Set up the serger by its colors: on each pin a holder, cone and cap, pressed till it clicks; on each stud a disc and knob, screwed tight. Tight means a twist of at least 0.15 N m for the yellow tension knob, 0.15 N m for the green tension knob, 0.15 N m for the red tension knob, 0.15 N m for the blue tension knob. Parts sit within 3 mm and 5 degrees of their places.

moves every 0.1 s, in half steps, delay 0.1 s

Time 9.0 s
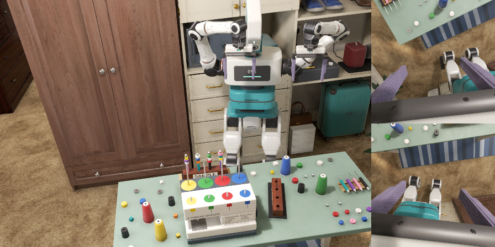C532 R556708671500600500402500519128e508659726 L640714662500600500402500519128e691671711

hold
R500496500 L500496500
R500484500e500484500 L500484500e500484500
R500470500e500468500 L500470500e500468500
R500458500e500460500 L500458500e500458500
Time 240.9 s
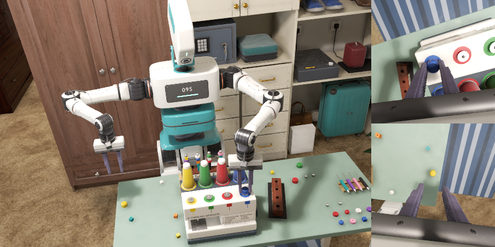C532 R400764570500600500400500490045e351698627 L542766525500600500400500506028e581699589

hold
L500498500500462500510
L500498500500424500500e496490498
L500500500500402500500
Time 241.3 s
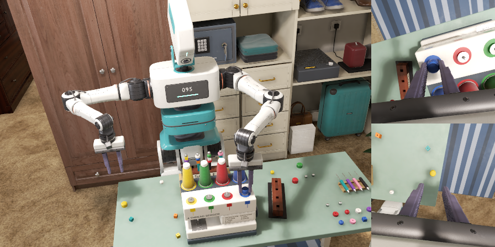C532 R400764570500600500400500490045e351698627 L542766525500600500400500495028e581699589

L500500500500394500500
L500500500500390500500
L500500500500390500500
L500500500500390500500
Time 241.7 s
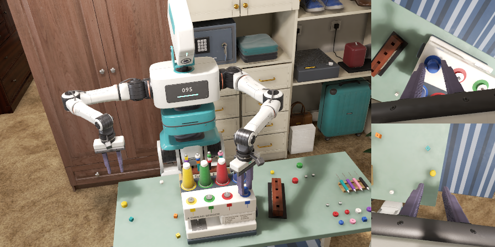C532 R400764570500600500400500490045e351698627 L542765525500600500432500427038e581698589

L500500500500388500500
L500500500500388500500
L500500500500390500500
L500500500500390500500
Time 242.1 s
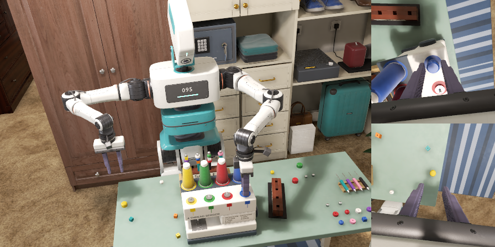C532 R400764570500600500400500490045e351698627 L542765525500600500509500400038e581698589

L500500500498390501500
L500500500498390501500
L500500500500388500500
L500500500500388500500
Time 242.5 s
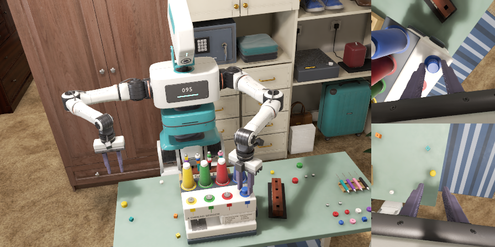C532 R400764570500600500400500490045e351698627 L542765525500600500579500439038e582698589

L500500500500390500500
L502500499500390500500
L500500500500390500500
L500500500500390500500
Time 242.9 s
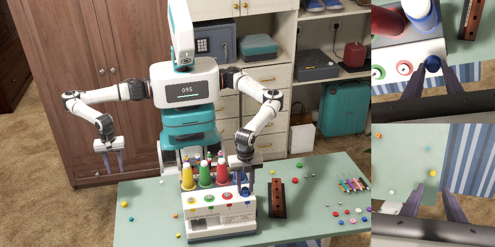C532 R400764570500600500400500490045e351698627 L542765525500600500598500518038e581699589

L500500500500388500500
L500500500500388500500e501494502
L500500500500392500500
L500500500500398500500
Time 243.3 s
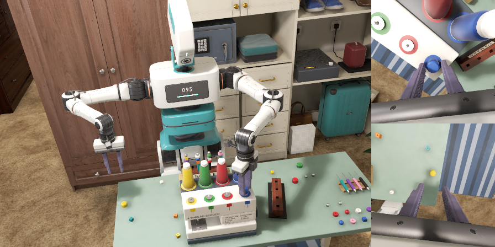C532 R400764570500600500400500490045e351698627 L542765525500600500552500585038e581698589

L500502500500418500482
L500500500500486500500
L500500500500556500500
L500500500500596500500
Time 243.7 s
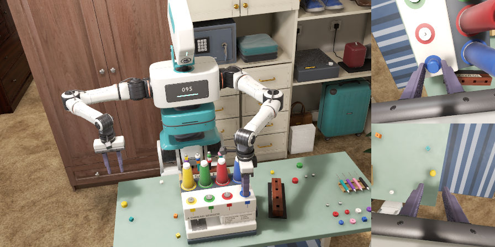C532 R400764570500600500400500490045e351697627 L542765525500600500506500600038e581698589

L499500498500608500500
L500500500500610500500
L500500500500610500500
L500500500500610500490
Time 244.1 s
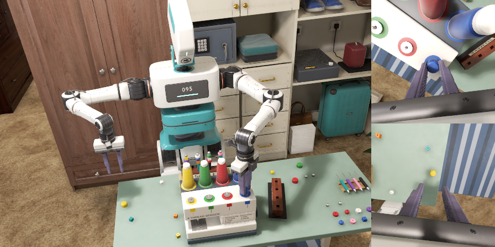C532 R401764570500600500400500490045e351697627 L542765525500600500573500568027e581698589

L500500500500610500500
L500500500500612500500
L500500500500612500500
L500500500500610500500
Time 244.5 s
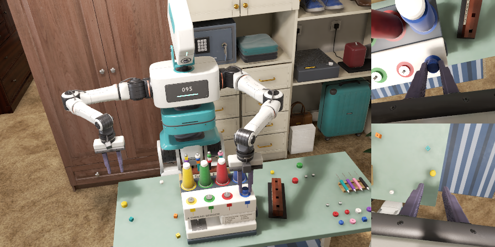C532 R400764570500600500400500490045e351697627 L542766525500600500598500481027e581699589

L500500500500610500500
L500500500500604500500
L500500500500594500500
L500500500500578500500
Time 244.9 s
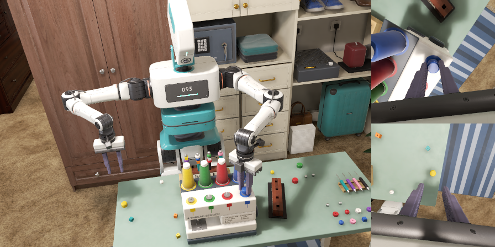C532 R400764570500600500400500490045e351697627 L542766525500600500562500422027e581699589

L500500500500562500500
L500500500500556500500
L500500500500556500500
L500500500500556500500
